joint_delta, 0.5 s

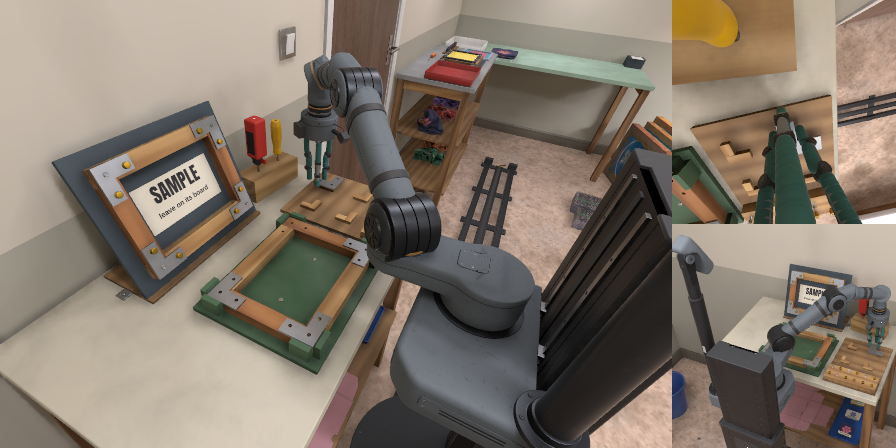R joints -3 47 54 53 -25 87 -100, 567 -330 27, 0 0 -100, 51 -86 0, 36. Torso joints 699. Base. Camera 124 487 582, 32 -72 -62, -89 -46 7

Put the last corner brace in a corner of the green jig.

R416581423553486530735494 B500500500
